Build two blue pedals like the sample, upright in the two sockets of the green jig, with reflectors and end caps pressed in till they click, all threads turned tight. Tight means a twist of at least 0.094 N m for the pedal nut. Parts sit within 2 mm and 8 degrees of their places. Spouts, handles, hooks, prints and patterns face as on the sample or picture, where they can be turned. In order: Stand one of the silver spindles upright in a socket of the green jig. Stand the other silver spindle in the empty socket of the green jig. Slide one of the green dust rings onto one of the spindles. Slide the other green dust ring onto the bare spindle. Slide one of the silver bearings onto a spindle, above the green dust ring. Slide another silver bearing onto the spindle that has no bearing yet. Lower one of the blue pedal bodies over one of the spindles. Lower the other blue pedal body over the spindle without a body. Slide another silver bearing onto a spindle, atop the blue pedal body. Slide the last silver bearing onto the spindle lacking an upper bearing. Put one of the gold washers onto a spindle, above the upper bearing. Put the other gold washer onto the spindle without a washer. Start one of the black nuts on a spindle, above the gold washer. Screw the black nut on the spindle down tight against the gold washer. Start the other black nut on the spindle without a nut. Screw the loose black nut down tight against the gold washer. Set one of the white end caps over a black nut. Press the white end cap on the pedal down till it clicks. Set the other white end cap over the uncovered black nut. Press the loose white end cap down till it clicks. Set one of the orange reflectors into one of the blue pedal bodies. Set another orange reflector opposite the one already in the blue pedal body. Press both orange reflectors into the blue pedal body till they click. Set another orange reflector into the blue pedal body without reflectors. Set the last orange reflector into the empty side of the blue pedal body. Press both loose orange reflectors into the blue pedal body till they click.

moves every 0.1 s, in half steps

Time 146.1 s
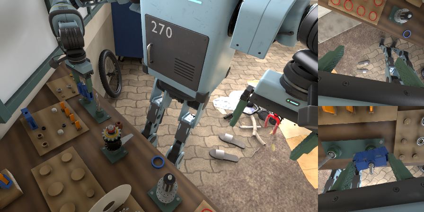C544 R432629407500600500420500559071e404562478 L560571306500600500422500562110e635516325

hold
hold
R488476490498502502500
R473454477496506504500
R447456456496508504500e493478482
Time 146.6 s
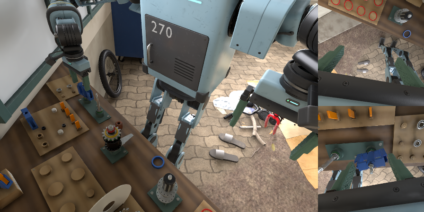C544 R429625405499600498421500561071e404560478 L560571306500600500422500562110e635516325

R426472436496508504500
R414490425494508504500
R412504423494508504500
R412514423494510504500
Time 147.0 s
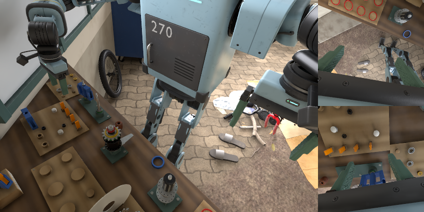C544 R411622391496600495425500566071e402559469 L560571306500600500422500562110e635516325

R414520425494510506500
R414526425494508506500e504510438
R418532429494508506500
R436534444496508506500
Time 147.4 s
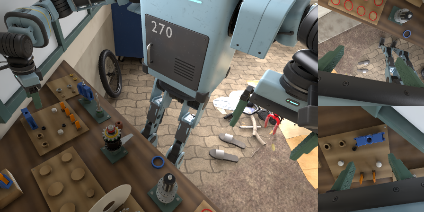C544 R393627376492599492429500571071e403562456 L560571306500600500422500562110e635516325

R457532463496506504500
R479520483
R494508496
hold
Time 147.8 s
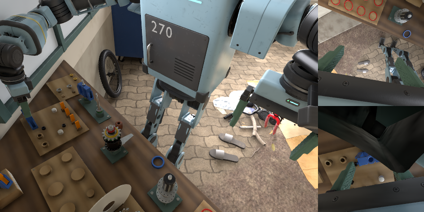C544 R387631371490599490431500573071e404564451 L560571306500600500422500562110e635516325

hold
hold
R500512500
R500524500
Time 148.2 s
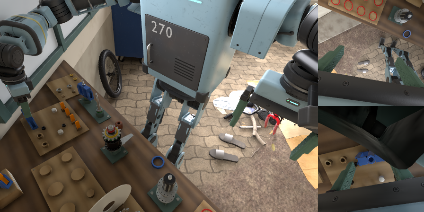C544 R387632371490599490431500573071e404564451 L560571306500600500422500562110e635516325

R500526500
R500520498
R502512500
R502508500
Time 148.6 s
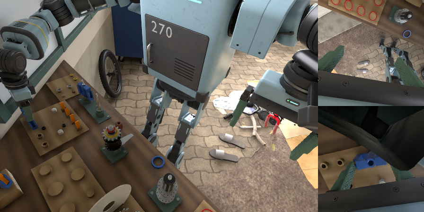C544 R387637371490599490431500572071e405566450 L560571306500600500422500562110e635516325

hold
hold
R500500498500500500460
R500500500500500500460
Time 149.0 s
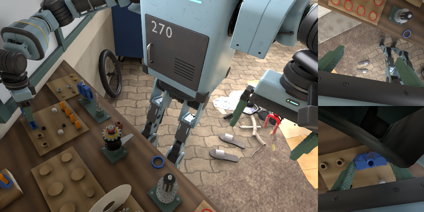C544 R387637371490599490431500572065e405567450 L560571306500600500422500562110e635516325

R500498500500500500460
R500498500500500500490
R500498500500500500490
R500500500500500500490
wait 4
